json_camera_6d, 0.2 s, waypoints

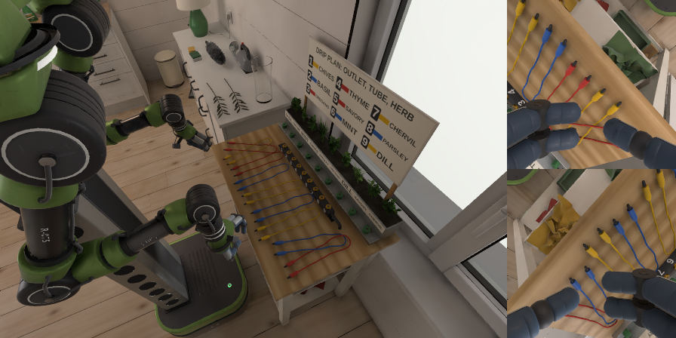R -39 207 747, 41 25 88, 17 -96 20, 18, tips 0 -18 129, 12 17 131, -12 17 131. L -198 -83 1008, 57 55 61, -71 -4 70, 18, tips 0 18 130, 12 -17 131, -12 -17 131. Base. Camera 1608, -9 -64 -77
{"right": {"position": [-0.039, 0.207, 0.747], "rotation": [-0.896, -0.068, 0.438, 0.171, -0.965, 0.199], "gripper": 0.018, "thumb": [0.000, -0.018, 0.129], "index": [0.012, 0.017, 0.131], "middle": [-0.012, 0.017, 0.131]}, "left": {"position": [-0.198, -0.083, 1.008], "rotation": [-0.411, 0.835, -0.367, -0.712, -0.043, 0.701], "gripper": 0.018, "thumb": [0.000, 0.018, 0.130], "index": [0.012, -0.017, 0.131], "middle": [-0.012, -0.017, 0.131]}, "base": [0.000, 0.000, 0.000]}

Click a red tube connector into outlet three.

{"right": {"position": [-0.037, 0.223, 0.767], "rotation": [-0.897, -0.068, 0.437, 0.171, -0.965, 0.200], "gripper": 0.017, "thumb": [0.000, -0.018, 0.130], "index": [0.012, 0.017, 0.131], "middle": [-0.012, 0.017, 0.131]}, "left": {"position": [-0.195, -0.067, 1.028], "rotation": [-0.412, 0.834, -0.367, -0.712, -0.043, 0.700], "gripper": 0.018, "thumb": [0.000, 0.018, 0.130], "index": [0.012, -0.017, 0.131], "middle": [-0.012, -0.017, 0.131]}, "base": [0.000, 0.000, 0.000]}
